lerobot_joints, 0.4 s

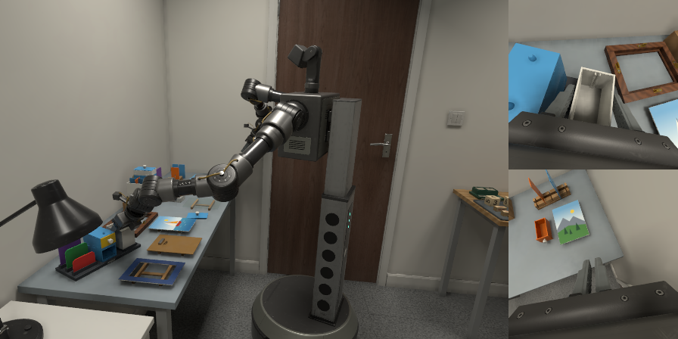R joints 105 -19 126 120 67 -36 -20, 551 -318 950, 57 10 -82, 17 -98 0, 8. L joints 18 55 -2 59 -51 -10 -136, 568 662 824, 68 -6 -73, -8 -100 1, 66. Torso joints 764. Base. Camera -358 1454 1397, 41 -87 -28, -90 -43 3
{"right_j1.pos": 105.1, "right_j2.pos": -19.0, "right_j3.pos": 126.2, "right_j4.pos": 120.2, "right_j5.pos": 67.4, "right_j6.pos": -35.7, "right_j7.pos": -19.7, "right_grip.pos": 7, "left_j1.pos": 18.5, "left_j2.pos": 55.4, "left_j3.pos": -2.3, "left_j4.pos": 58.5, "left_j5.pos": -50.9, "left_j6.pos": -9.6, "left_j7.pos": -135.5, "left_grip.pos": 60, "t1.pos": 764.0, "forward.pos": 0.0, "left.pos": 0.0, "turn_left.pos": 0.0}

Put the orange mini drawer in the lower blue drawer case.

{"right_j1.pos": 105.2, "right_j2.pos": -18.9, "right_j3.pos": 126.2, "right_j4.pos": 120.3, "right_j5.pos": 67.5, "right_j6.pos": -35.8, "right_j7.pos": -19.9, "right_grip.pos": 8, "left_j1.pos": 14.6, "left_j2.pos": 58.5, "left_j3.pos": 1.1, "left_j4.pos": 65.6, "left_j5.pos": -53.5, "left_j6.pos": -10.5, "left_j7.pos": -129.8, "left_grip.pos": 60, "t1.pos": 764.1, "forward.pos": -0.1, "left.pos": 0.0, "turn_left.pos": 0.0}
